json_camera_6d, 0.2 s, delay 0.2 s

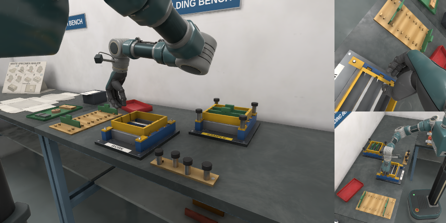R -191 -29 818, 33 94 10, -74 19 64, 27, tips 15 25 124, 21 67 125, 3 67 125, -12 68 121, -27 70 109. Base. Camera 347, -3 -95 -30
{"arm": {"position": [-0.191, -0.029, 0.818], "rotation": [-0.585, 0.285, -0.759, -0.740, 0.194, 0.644], "gripper": 0.027, "thumb": [0.015, 0.025, 0.124], "index": [0.021, 0.067, 0.125], "middle": [0.003, 0.067, 0.125], "ring": [-0.012, 0.068, 0.121], "little": [-0.027, 0.070, 0.109]}, "base": [0.000, 0.000, 0.000]}

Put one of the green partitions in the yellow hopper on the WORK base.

{"arm": {"position": [-0.191, -0.029, 0.818], "rotation": [-0.585, 0.285, -0.759, -0.740, 0.194, 0.644], "gripper": 0.027, "thumb": [0.015, 0.025, 0.124], "index": [0.021, 0.067, 0.125], "middle": [0.004, 0.067, 0.125], "ring": [-0.012, 0.068, 0.121], "little": [-0.027, 0.070, 0.109]}, "base": [0.001, 0.033, -0.028]}
